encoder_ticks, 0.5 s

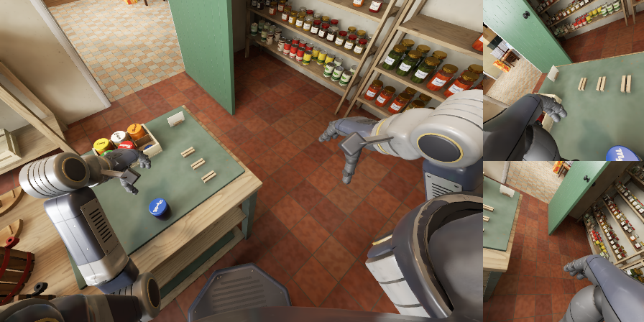R joints 76 55 -46 141 65 -116 32, 329 -274 1049, 0 0 -100, 100 0 0, 96, tips 15 -12 123, 21 106 124, 4 106 125, -13 107 122, -28 104 102. L joints 6 15 6 121 15 -101 -21, 436 219 926, 1 0 -100, -97 26 -1, 68, tips 15 -5 124, 23 -88 125, 6 -88 125, -10 -40 66, -21 -39 59. Torso joints 580. Base. Camera 103 -14 1429, 55 -10 -83, -18 -98 0
2915,2672,1528,3647,2787,732,2409,96,15,-12,123,21,106,124,4,106,125,-13,107,122,-28,104,102,2121,2215,2119,3423,2220,899,1813,68,15,-5,124,23,-88,125,6,-88,125,-10,-40,66,-21,-39,59,580,0,0,2048

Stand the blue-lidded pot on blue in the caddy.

2914,2672,1526,3645,2784,733,2408,96,15,-12,123,21,106,124,4,106,125,-13,107,122,-28,104,102,2077,2027,2087,3555,2193,963,1867,67,15,-6,124,23,-88,125,6,-88,125,-10,-41,65,-21,-39,59,580,0,0,2048
